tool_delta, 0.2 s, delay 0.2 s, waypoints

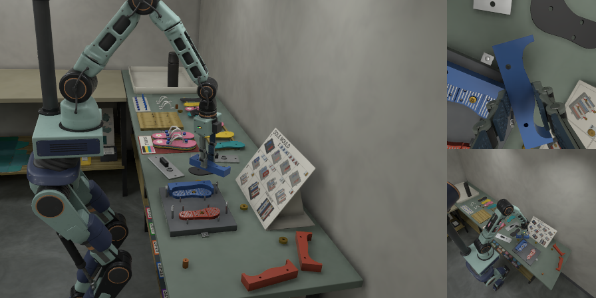R -5 700 1429, 6 100 6, 56 -8 82, 35. Base. Camera 1559, 3 41 91, 100 -8 0

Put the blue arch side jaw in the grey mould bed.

R493472496500502482489 B500500500
